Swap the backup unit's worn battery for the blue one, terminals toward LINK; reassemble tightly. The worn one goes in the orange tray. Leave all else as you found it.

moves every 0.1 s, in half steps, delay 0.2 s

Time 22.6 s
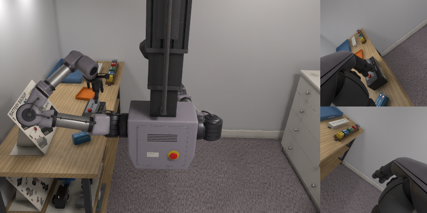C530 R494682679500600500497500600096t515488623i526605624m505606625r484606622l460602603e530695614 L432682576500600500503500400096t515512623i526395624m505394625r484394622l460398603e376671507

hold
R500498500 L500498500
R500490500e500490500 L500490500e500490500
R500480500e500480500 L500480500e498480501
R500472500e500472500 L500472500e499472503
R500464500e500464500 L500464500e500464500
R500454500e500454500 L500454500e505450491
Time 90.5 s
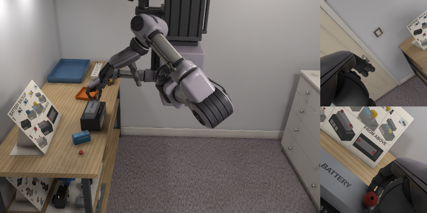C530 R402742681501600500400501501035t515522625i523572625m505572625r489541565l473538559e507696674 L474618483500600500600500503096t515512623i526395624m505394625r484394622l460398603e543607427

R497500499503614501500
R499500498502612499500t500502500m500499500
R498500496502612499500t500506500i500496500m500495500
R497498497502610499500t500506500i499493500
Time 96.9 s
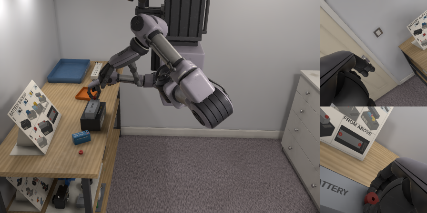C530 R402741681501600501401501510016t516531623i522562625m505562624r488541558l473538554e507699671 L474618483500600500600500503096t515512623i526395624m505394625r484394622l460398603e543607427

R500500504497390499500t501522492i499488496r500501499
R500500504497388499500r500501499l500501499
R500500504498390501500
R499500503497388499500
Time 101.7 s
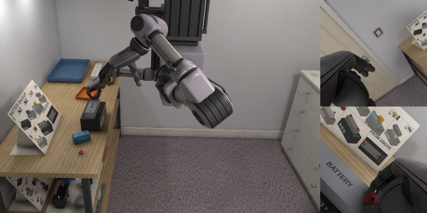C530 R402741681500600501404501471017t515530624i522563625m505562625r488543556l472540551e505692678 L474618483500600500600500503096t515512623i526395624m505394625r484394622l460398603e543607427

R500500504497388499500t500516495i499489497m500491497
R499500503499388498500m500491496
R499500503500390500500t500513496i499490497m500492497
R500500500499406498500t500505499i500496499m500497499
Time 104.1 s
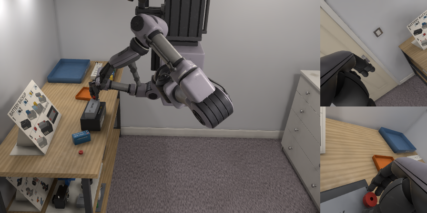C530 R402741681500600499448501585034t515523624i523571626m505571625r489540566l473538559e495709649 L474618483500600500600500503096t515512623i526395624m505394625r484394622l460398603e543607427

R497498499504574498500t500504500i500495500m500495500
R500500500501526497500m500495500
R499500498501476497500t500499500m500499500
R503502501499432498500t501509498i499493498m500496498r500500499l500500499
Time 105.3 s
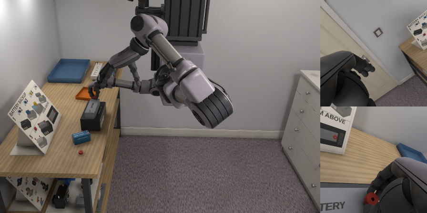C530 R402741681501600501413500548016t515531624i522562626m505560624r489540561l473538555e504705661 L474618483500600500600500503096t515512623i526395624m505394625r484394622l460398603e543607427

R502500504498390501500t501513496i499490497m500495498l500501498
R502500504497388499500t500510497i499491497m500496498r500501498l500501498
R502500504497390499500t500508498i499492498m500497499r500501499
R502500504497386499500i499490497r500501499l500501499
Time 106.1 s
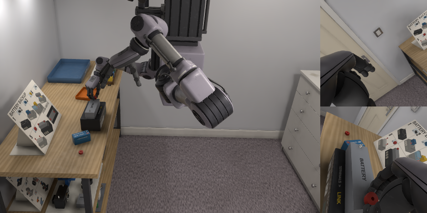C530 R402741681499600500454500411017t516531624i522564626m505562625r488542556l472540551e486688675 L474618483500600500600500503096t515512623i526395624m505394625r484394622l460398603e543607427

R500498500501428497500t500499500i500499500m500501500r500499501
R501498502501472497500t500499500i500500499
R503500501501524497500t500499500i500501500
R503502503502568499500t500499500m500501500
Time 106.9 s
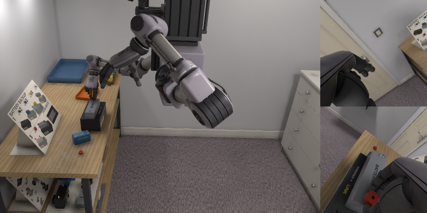C530 R402741682500600501481501402023t516529624i522568627m505566625r488542557l472540551e475686671 L474618483500600500600500503096t515512623i526395624m505394625r484394622l460398603e543607427

R502500495497614503500t499498500i500501499m500502500r500499506l500499505
R500498496498612505500i500498500l500500504
R500498496500612504500m500499500r500499503
R497500495499612503500r500500502
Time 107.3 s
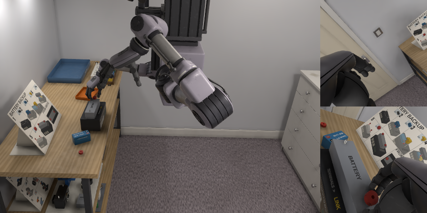C530 R402741682502600501416502445035t515523624i523574625m505573625r489541562l473538557e500690679 L474618483500600500600500503096t515512623i526395624m505394625r484394622l460398603e543607427

R498500496499612503500
R497498499501614502500
R497498499503614501500
R497500499502614499500
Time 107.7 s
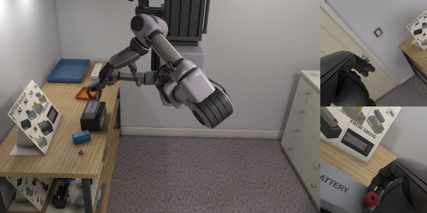C530 R403741681501600499402501521034t515523624i523572626m505572625r489540566l473538559e507700670 L474618483500600500600500503096t515512623i526395624m505394625r484394622l460398603e543607427

R497500499502612499500i500498500m500499500
R497500499502612499500t500503500i500495500m500496500
R499500498504612498500t500507500i499494500m500495500
R499498498504594498500t500509501i499494500m500495500
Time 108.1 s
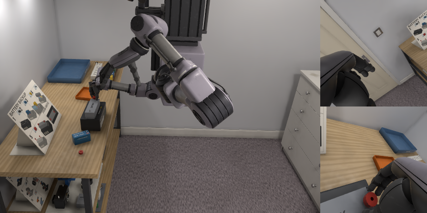C530 R402741681500600499447501585034t515523624i523571626m505571625r489540566l473538559e495709649 L474618483500600500600500503096t515512623i526395624m505394625r484394622l460398603e543607427

R497498499502574499500t500503501i499495500m500495500
R500500500501546497500t500499500i500499500m500498500
Rt502510497i500495498m500496498r500500499
Rt503523492i499489496m500492496r500500497l500500498
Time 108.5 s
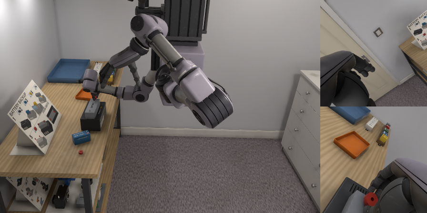C530 R402741681499600500512500599021t514529625i522564626m505565625r489540566l473538559e479707638 L474618483500600500600500503096t515512623i526395624m505394625r484394622l460398603e543607427

Rt504532487i499484494m500487494
R498498501t504531486i499483494r500500497l500500498
R498498501500482500500t505532486i498481493m500488495r500500497l500500498
R499498503500458500500t505530487i499482493l500500498
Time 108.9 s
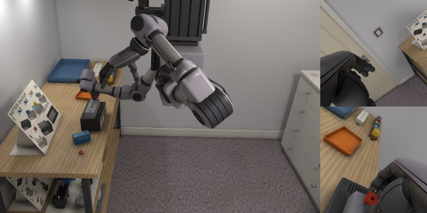C530 R402741681500600500519500598016t514531624i522563625m505561623r489540564l473538558e476706637 L474618483500600500600500503096t515512623i526395624m505394625r484394622l460398603e543607427

R501498502500428500500t505527489i499483494m500490496r500500497l500500498
R501498502500404500500t504525491i499486496m500492497l500500498
R501498502499392503500t504520493i499488497m500494498r500501497l500501498
R501498502499388503500t503517494i499490497m500496498r500501497l500501498
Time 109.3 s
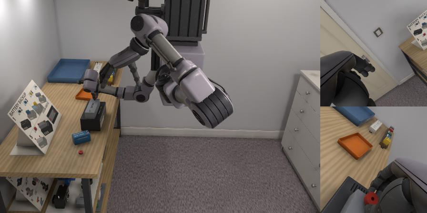C530 R402741681501600500492500600015t514532624i522563625m505560624r489540560l473538555e483708640 L474618483500600500600500503096t515512623i526395624m505394625r484394622l460398603e543607427

R501500502498388501500t502513496i499492497m500497499l500501498
R499500503498388501500t501510497i499493497m500499499r500501498l500501498
R500498500498388501500t501511497i499491497m500498499
R500498500498388501500t502516495i499490497m500497498r500501500l500501499
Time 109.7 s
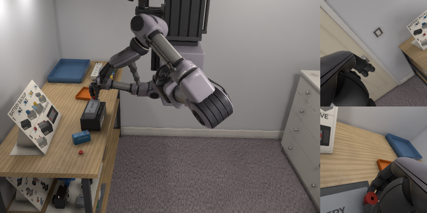C530 R402741681501600501424500565016t515531624i522563625m505561624r488541557l473539553e501708656 L474618483500600500600500503096t515512623i526395624m505394625r484394622l460398603e543607427

R500500500498390501500t502523492i499486496m500492497
R501500502496390502500t503526490i499484495m500490496
R501500502497390499500t503526490i499483494
R501498502497388499500t503525490
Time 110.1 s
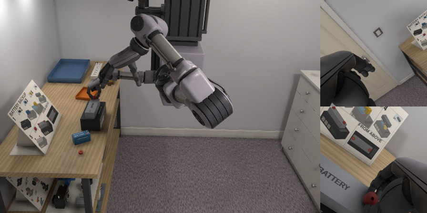C530 R402741681501600502401501490016t515531624i522564625m505561623r488542556l472540551e507695676 L474618483500600500600500503096t515512623i526395624m505394625r484394622l460398603e543607427

R501498502497386499500t503522492i499484495m500492497
R501500502497388499500t502520493i499486496m500493497
R501500502499388498500t502518494i499487496m500493497
R501500502499388498500t501514496i499489497m500495498
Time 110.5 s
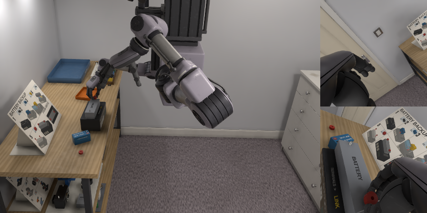C530 R402741681500600501437501422015t515532624i522564625m505561624r488543556l472540551e492689678 L474618483500600500600500503096t515512623i526395624m505394625r484394622l460398603e543607427

R502498499499404498500t500506499i500495499m500497500
R502498499501428497500t500499500i500499500m500499500
R502500499501474497500i500500499m500500499
R503500501501524497500t500499499i500500499m500500499
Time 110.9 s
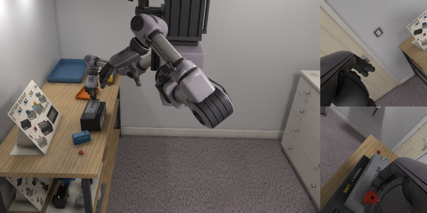C530 R402741681499600499507499400016t515532624i522565626m505562624r488543556l472540551e465682666 L474618483500600500600500503096t515512623i526395624m505394625r484394622l460398603e543607427

R505502502502568499500i500501500m500501500
R503500503502596499500t500498500i500502500m500502500
R504500500500610500500t500494500i501505500m500505500r500499502l500499502
R502500499498610501500t500492501i501506500m500507500r500499505l500499504
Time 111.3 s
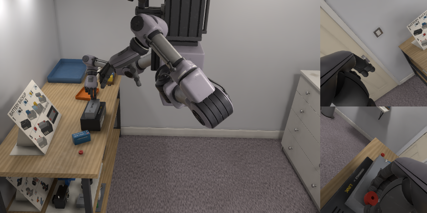C530 R402741682499600501499501400020t514530623i522567626m505564624r488543556l472540551e467684667 L474618483500600500600500503096t515512623i526395624m505394625r484394622l460398603e543607427

R501500497496610502500i500505499m500507500r500499505l500499504
R500498496497612503500i500501500m500503501r500499506l500499504
R501498493498614505500i500499500m500499500r500499505l500499504
R501498493498612505500i500498500l500499504
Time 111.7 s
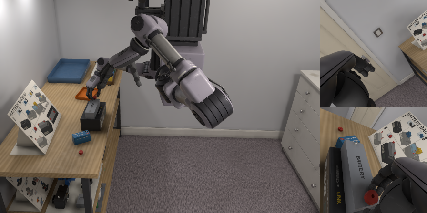C530 R402741682502600502429502429034t514523624i523573625m505572625r488541560l473539555e494689678 L474618483500600500600500503096t515512623i526395624m505394625r484394622l460398603e543607427

R498500492499612503500m500499500
R497500495499612503500
R497498497502612504500r500500501
R499498498501614502500
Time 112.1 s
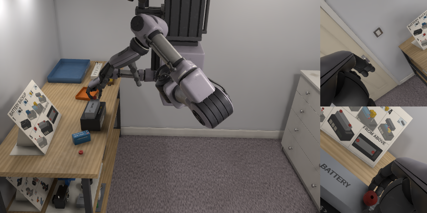C530 R403741681501600500400501502035t514522624i523572625m505571625r489540565l473538559e507696674 L474618483500600500600500503096t515512623i526395624m505394625r484394622l460398603e543607427

R498500496500612500500
R498500496502614499500t501501500m500499500
R498500496502612499500t501505500i500496500m500496500
R498500496502610499500i499492500m500495500
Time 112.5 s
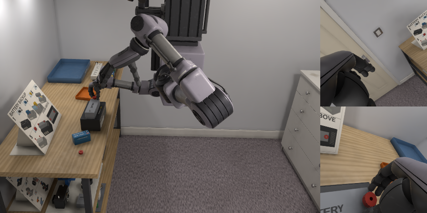C530 R402741681500600499432501573035t514522624i523572625m505571625r489540566l473538560e500708654 L474618483500600500600500503096t515512623i526395624m505394625r484394622l460398603e543607427

R498498496502594499500t500505500i500495500m500495500
R497498497502574499500t500504500i500495500m500495500
R499500498501526497500t500504500i500497500m500496500
R500500500501476497500t500501500i500499500m500499500
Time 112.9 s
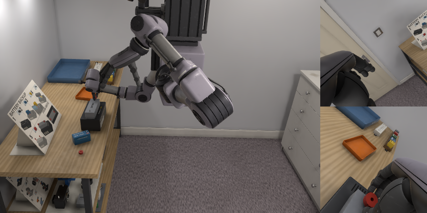C530 R402741681499600500499500600024t515527624i522565625m505566625r489540566l473538560e482708640 L474618483500600500600500503096t515512623i526395624m505394625r484394622l460398603e543607427

R503502501500434500500t501511497i500496498m500496498r500500498l500500499
R503502501500408500500t502524491i499489496m500490495r500500497l500500497
R503500501500396500500t503532486i499484494m500486493r500500497
R501498502501392502500r500500497l500500498
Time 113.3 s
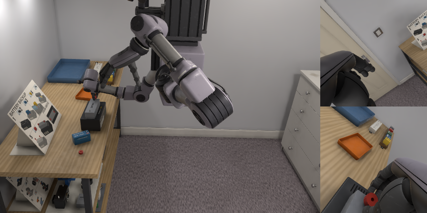C530 R402741681500600500492500600020t516529624i522564625m505563625r489540566l473538559e483708640 L474618483500600500600500503096t515512623i526395624m505394625r484394622l460398603e543607427

R501498502499392503500t503531487i499482494m500487495r500500497l500500498
R501498502498394501500r500500497l500500498
R501498502498392501500t503529488i499483494m500488495r500500497l500500498
R501498502498394501500t502526490i499486496m500491496r500501497l500501498
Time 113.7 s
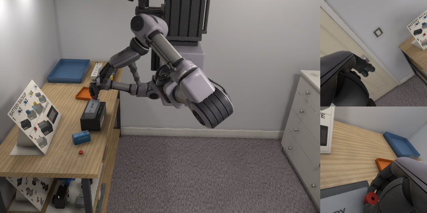C530 R402741681500600501427500568015t516532624i522563625m505560624r489541562l473538556e500708655 L474618483500600500600500503096t515512623i526395624m505394625r484394622l460398603e543607427

R501500502498394501500t501521493i499489497m500493497r500501497l500501498
R501500502498392501500t501517494i499491497m500495497l500501498
R501500502498392501500t500514495i499492497m500496498r500501498l500501498
R501500502497394499500t500512497i499493498l500501498
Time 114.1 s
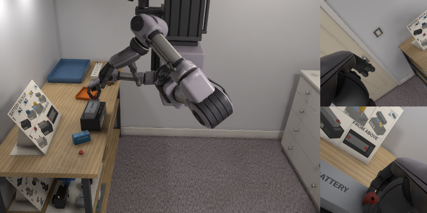C530 R402741681501600501400501498016t516531624i522563625m505561624r488541558l473539553e507696674 L474618483500600500600500503096t515512623i526395624m505394625r484394622l460398603e543607427

R501498502497394499500t501514496i499489497m500494498r500501499
R501498502498396501500t502522492i499485495m500490496
R499500503498394501500t502524491i499484495m500489496
R498498501499394498500t502522492i499485495
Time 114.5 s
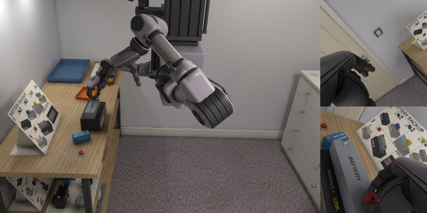C530 R402741681500600501430501429017t515532624i522564625m505562624r488542556l472540551e495689679 L474618483500600500600500503096t515512623i526395624m505394625r484394622l460398603e543607427

R500496500499408498500t502521492m500490496
R500496500501428497500t502519493
R502494499501456497500t502518494i499487496m500491497
R500490500501482497500t502516495m500492497
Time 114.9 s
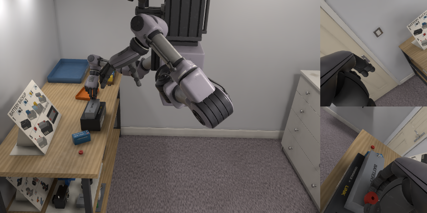C530 R402741681499600500494500400016t515532624i522564625m505562625r488543556l472540551e470685669 L474618483500600500600500503096t515512623i526395624m505394625r484394622l460398603e543607427

R500492500t502515495i499489496m500493497
R500496500t501510497i499491497m500495498
Rt501509498i499493498m500496499
Rt501511497i499492498m500496498
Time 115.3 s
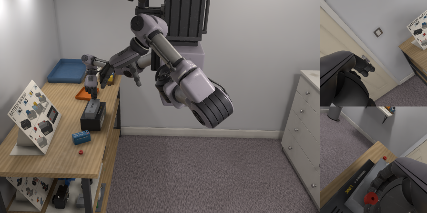C530 R402739681500600500514500401016t515531624i522564625m505562625r488543556l472540551e463681665 L474618483500600500600500503096t515512623i526395624m505394625r484394622l460398603e543607427

R500500500500502500500t502512496
R501490502500518500500
R501476502500540500500
R502458514500560500500t501515496i499490497m500494498
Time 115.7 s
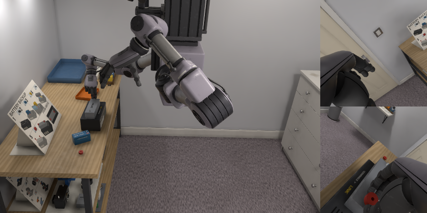C530 R402739681500600500513500401017t515531624i522563625m505562624r488543556l472540551e463681665 L474618483500600500600500503096t515512623i526395624m505394625r484394622l460398603e543607427

R505448529500574500500t502520494i499488496m500492497
R511482557498584501500t502523492i499486495m500491496
R515536579496588502500m500491496
R515574594496590502500t503521492i499487495
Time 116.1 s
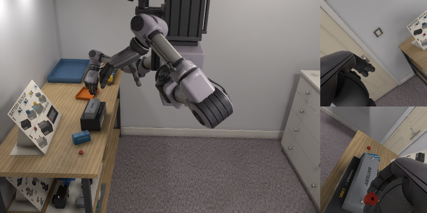C530 R402732684500600501475501403016t515531624i522563625m505561624r488543556l472540551e478684675 L474618483500600500600500503096t515512623i526395624m505394625r484394622l460398603e543607427

R514582602499592503500t503520493m500492497
R513584591501588502500t503519494i499488496
R511590572503582501500
R508598545503570501500m500493497
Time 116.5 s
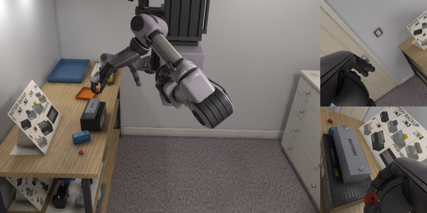C530 R405743702501600499422500437016t515531624i522563625m505561624r488543556l472540551e492682683 L474618483500600500600500503096t515512623i526395624m505394625r484394622l460398603e543607427

R504600522503560503500t502518494i499489496
R501586506503546503500t502517495i499489497m500494498
R500572500503534501500t502516495
R498552501503520501500i499490497
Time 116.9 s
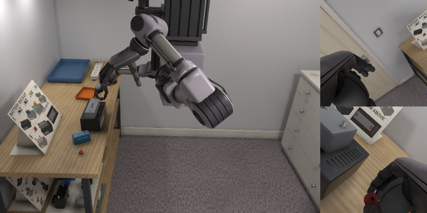C530 R407760712501600499402501478016t515531624i522563625m505561624r488543556l472540551e495689678 L474618483500600500600500503096t515512623i526395624m505394625r484394622l460398603e543607427

R500538500t502513496i499491497m500495498
R500524500t501506499i500496499m500498499
Rt500499500i500501500m500501500
hold
